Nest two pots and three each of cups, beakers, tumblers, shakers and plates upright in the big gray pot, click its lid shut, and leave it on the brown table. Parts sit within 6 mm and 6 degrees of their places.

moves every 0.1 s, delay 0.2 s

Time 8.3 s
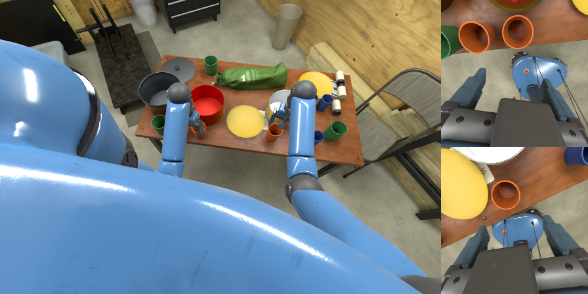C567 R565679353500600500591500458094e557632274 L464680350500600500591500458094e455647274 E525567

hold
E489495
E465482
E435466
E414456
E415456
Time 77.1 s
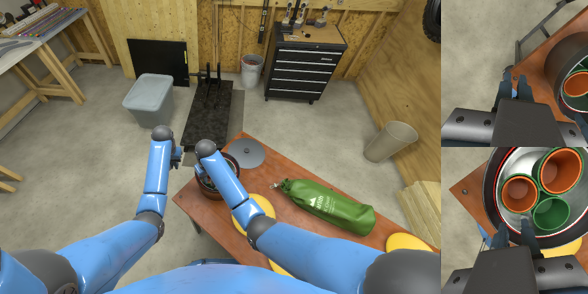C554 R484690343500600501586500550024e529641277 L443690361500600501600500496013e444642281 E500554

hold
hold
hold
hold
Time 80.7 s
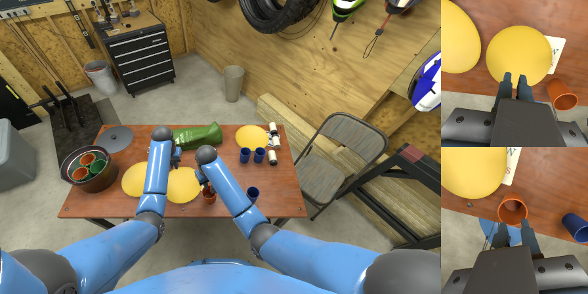C554 R484690338499600500588501548024e530643274 L443690361500600501600501496013e443642281 E500554

R500525496
R499533496
R499532497
R499526499
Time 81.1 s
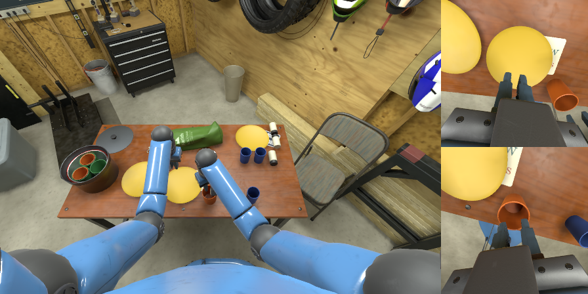C554 R484698337500600500588500548024e531643273 L443690361500600501600500496013e444642281 E500554

R500520500
R500515500500500500516
R500509500
R500504500
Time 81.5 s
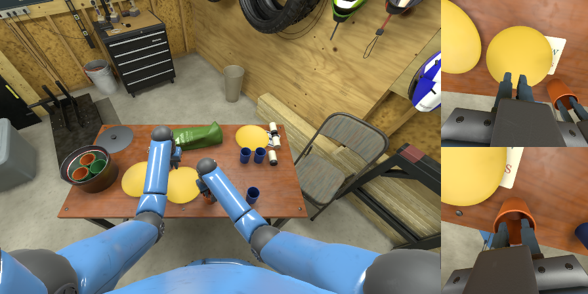C554 R484709337500600500588500548024e531643272 L443690361500600501600500496013e444642281 E500554

hold
hold
hold
hold
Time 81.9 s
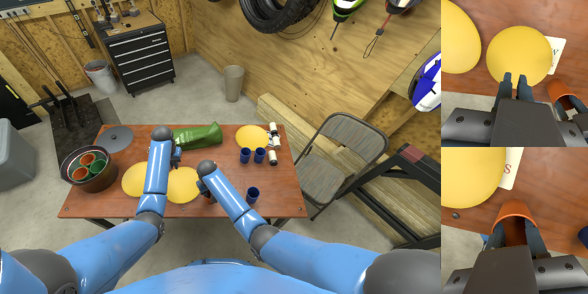C554 R484711337500600500588500548036e531643273 L443690361500600501600500496013e444642281 E500554

hold
R500493500
R500485500 L501500499
R501472500 L506500498500501500500
R505462500501501500500 L514501496500503500500
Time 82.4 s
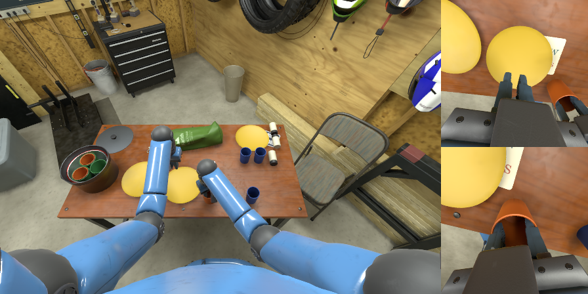C554 R484708337500600500588500548037e531643272 L443690361500600501600500496013e444642281 E500554

R519457501501505499500 L527502493500507500500
R535459502501510499500 L539504489500510500500
R548467503502514500500 L550505486500512500500
R557475504502516500500 L558506484500513500500
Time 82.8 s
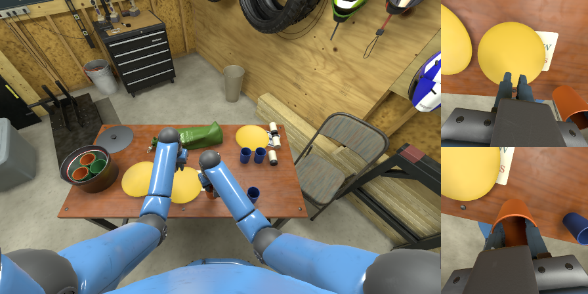C554 R490693337500600501590499543037e533644271 L452691359500600501599500488013e446643280 E500554

R562482504502517499500 L561506483500514500500
R563486504503518499500 L561507483499514500500
R563489504503518500500 L561507484499514499500
R563490505503518500500 L561506484500515499500
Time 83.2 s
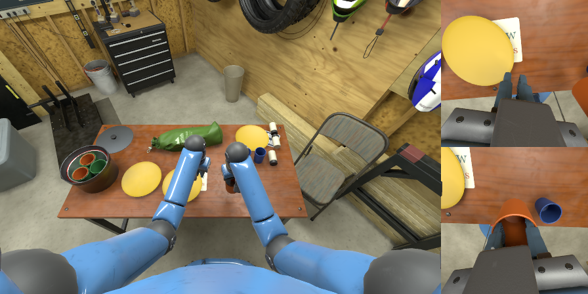C554 R514683339500600505598499520037e541647267 L477694352499600501595501468013e453644276 E500554

R564489505503518500500 L561506483500515499500
R564489504503518500500 L561506484500514499500
R564490504503518500500 L561506484500514500500
R562490504503517500500 L560505484500514500500
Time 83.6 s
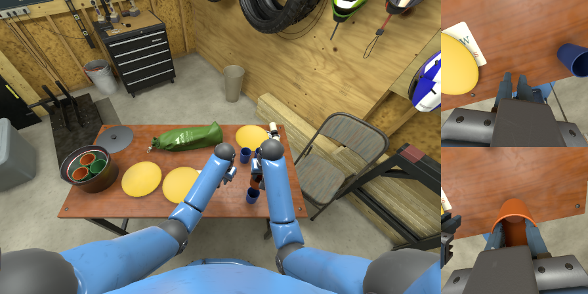C554 R542678342501600509600500494037e549649263 L504697345500600500585501448013e462642276 E500554

R556491504503516500500 L553505486499513499500
R547492504502513500500 L544504489499511499500
R532494503501509500500 L531502492500507499500
R519497501501506500500 L518501495500504499500
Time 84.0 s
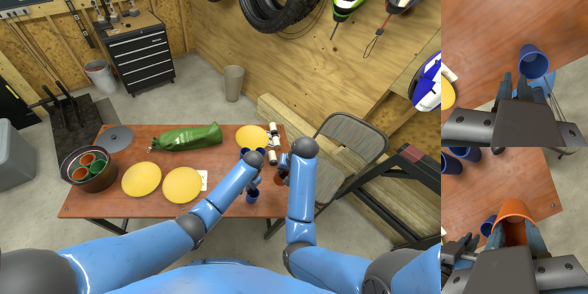C554 R566674344502599513595502470037e554648263 L528700339499600500573500432013e474638279 E500554

R509498500 L507501498500502499500
hold
hold
L500499500
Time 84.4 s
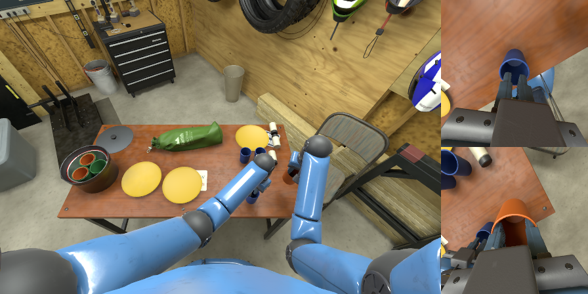C554 R574672344503599514593503463037e556648265 L535700337500600500569500428013e480635280 E500554

hold
hold
R500500500
hold
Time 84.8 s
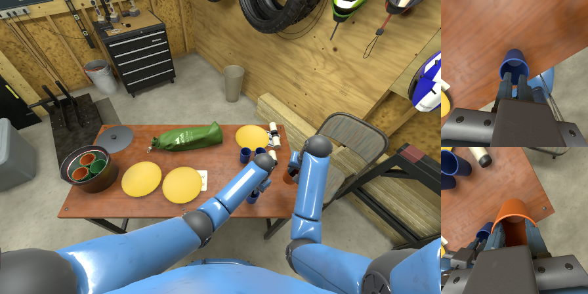C554 R574672344503599514593502463037e556648265 L535700337500600500569500428013e480635280 E500554

L500500499
hold
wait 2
L500505500
L500512500
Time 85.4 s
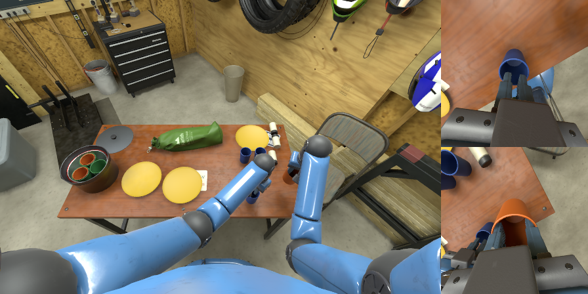C554 R574672344503599514593502463037e556648265 L536700337500600500569500428013e480635280 E500554

L499518500
L500520500
L500518500
L500514500500500500516
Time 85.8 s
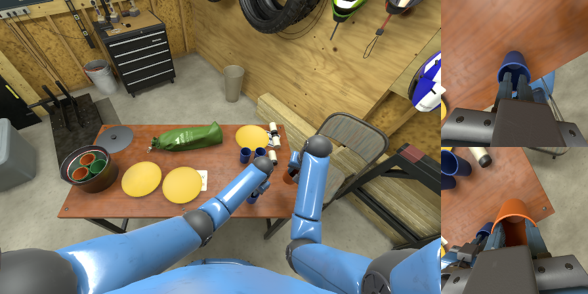C554 R574672344503599514593502463037e556648265 L536706337500600500569500428013e480634280 E500554

L500508500
L500504500
hold
hold
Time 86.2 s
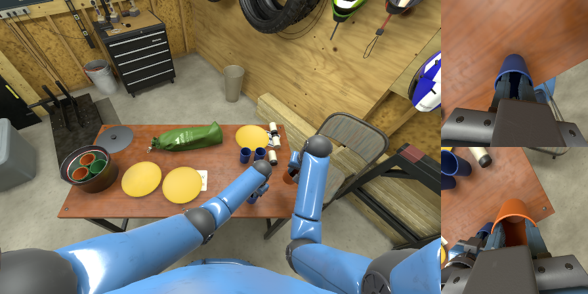C554 R574672344503599514593502463037e556648265 L536712337500600500569500428025e482633282 E500554

hold
hold
L499494499
L499486499
L498477500
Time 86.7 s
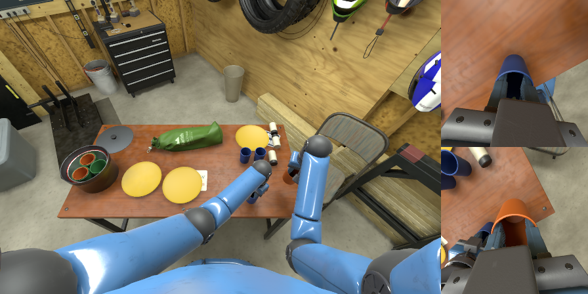C554 R574672344503599514593502463037e556648265 L536711337500600500569500428026e481633282 E500554

R498499500 L493474500501499500500
R492499500 L477477500501497500500
R484499500 L460482500501495501500
R468500500 L445485500502493501500
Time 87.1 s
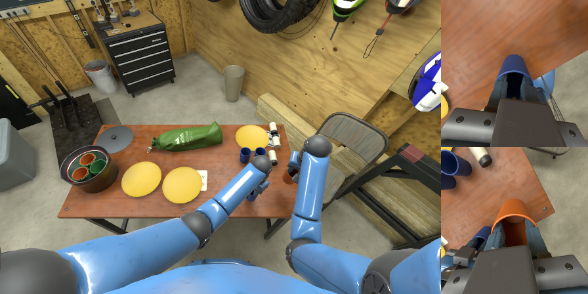C554 R573672344503599514593502463037e556648265 L533702337500600501570500429026e479635279 E500554

R453500500501499500500 L436485500502492501500
R442500500 L432485500502492501500
R435500500500499501500 L432485500502492501500
R432500500500499502500 L433486500502492501500
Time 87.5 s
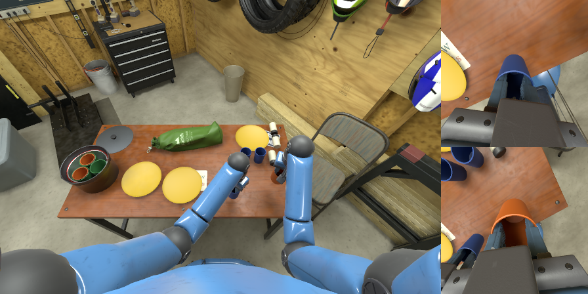C554 R557673344503599515593502464037e553648264 L509695337499600503577503436026e465643271 E500554

R432500500500499502500 L434486501502491501500
R432501500499498502500 L434486501502491501500
R431501500498498503500 L433486500502492501500
R431500499496499502500 L432486500502492501500
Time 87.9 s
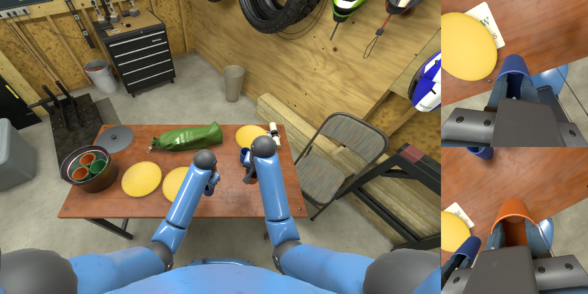C554 R524673344501599514594504466037e545648266 L476687337498600507585505448026e450649260 E500554

R431500499495499501500 L432486500502491501500
R432500500495499501500 L433486500502491501500
R432500499494499500500 L433486501502491501500
R432499499495499500500 L433486501502492501500
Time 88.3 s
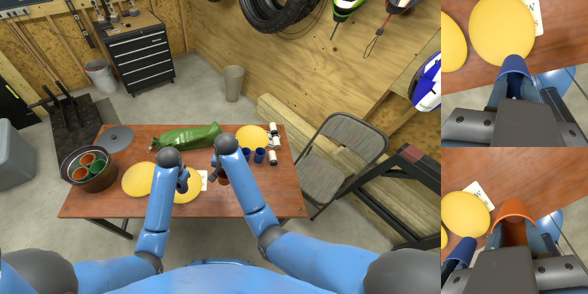C554 R494673344500600508594503467037e533643275 L447681336497599510591506460026e445650255 E500554

R433499500496499500500 L434486501502492501500
R439500500497499501500 L439487500502492501500
R448499500498499501500 L448488500502493501500
R463499500499499501500 L464492500501496501500
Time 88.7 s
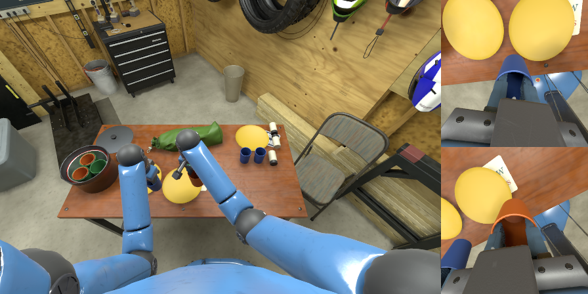C554 R468674343501600502595499468037e520636282 L422676336496599512595507470026e441649257 E500554

R478499501 L478495500501497501500
R491499501 L490497500
hold
hold
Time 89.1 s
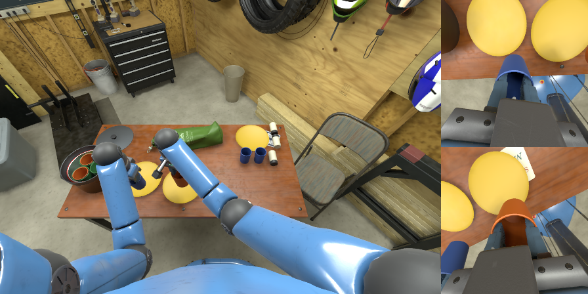C554 R454674343501600500595499469037e509628287 L408673336495599514597508476026e438649260 E500554

hold
R500500500
hold
hold
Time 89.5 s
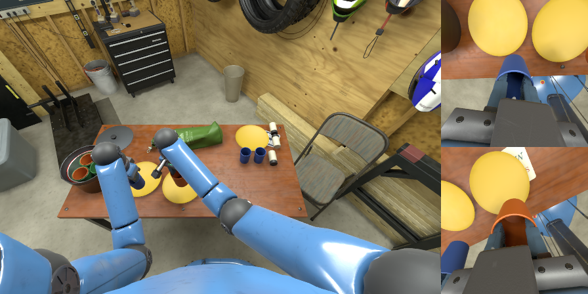C554 R454674343500600500595500469037e509628287 L408673336495599514597509476026e437649260 E500554

B501502500
B502503501
B502504501
B502505502
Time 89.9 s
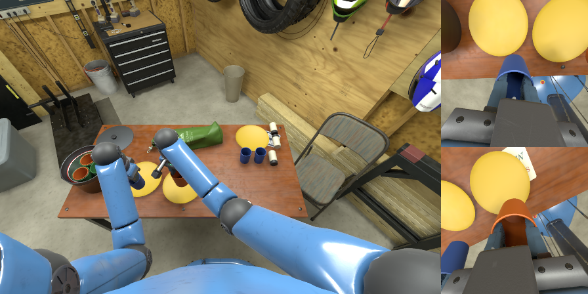C554 R454673343500600500595500469037e509628287 L408673336495599514597509476026e437649261 E500554

B503506502
B503506502
B503507502
B504508502
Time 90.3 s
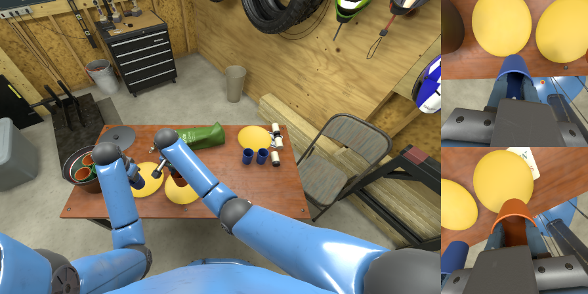C554 R454674343500600500595500469037e510628287 L408673336495599514597509476026e438649260 E500554

B505508502
B504508502
B504509503
B505510503
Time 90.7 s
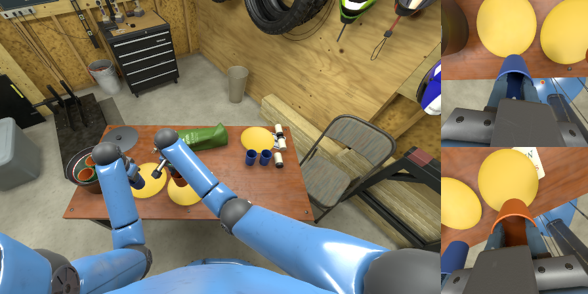C554 R454674343500600500595500469037e509628287 L408673336495599514597509476026e437649260 E500554

B505510503
B504509503
B504509503
B505509502
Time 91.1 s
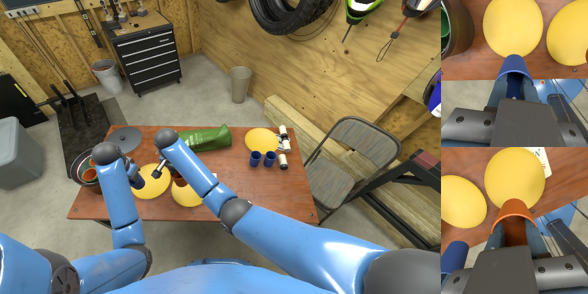C554 R454674343500600500595500469037e510628286 L408673336495599514597509476026e438649260 E500554

B505509502
B504508502
B504508502
B504508502
